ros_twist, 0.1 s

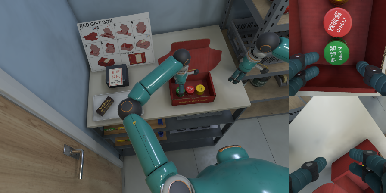R 522 -126 144, 8 18 -98, -78 63 5, 32, tips 0 -25 145, 12 24 147, -12 24 147. L 537 130 80, 0 0 -100, -100 4 0, 53, tips 0 35 145, 12 -34 146, -12 -35 146. Base. Camera 42 249 929, 48 7 -87, -8 -99 -12

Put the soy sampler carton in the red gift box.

right_twist: {linear: {x: 0.000, y: 0.000, z: 0.000}, angular: {x: 0.00, y: 0.00, z: 0.00}}
right_gripper: {position: 0.032}
right_thumb: {thumb_x: 0.000, thumb_y: 0.000, thumb_z: 0.000}
right_index: {index_x: 0.000, index_y: 0.000, index_z: 0.000}
right_middle: {middle_x: 0.000, middle_y: 0.000, middle_z: 0.000}
left_twist: {linear: {x: -0.012, y: 0.155, z: 0.049}, angular: {x: 0.03, y: -0.09, z: -0.27}}
left_gripper: {position: 0.060}
left_thumb: {thumb_x: 0.000, thumb_y: 0.000, thumb_z: 0.000}
left_index: {index_x: 0.000, index_y: 0.000, index_z: 0.000}
left_middle: {middle_x: 0.000, middle_y: 0.000, middle_z: 0.000}
cmd_vel: {linear: {x: 0.000, y: 0.000}, angular: {z: 0.00}}
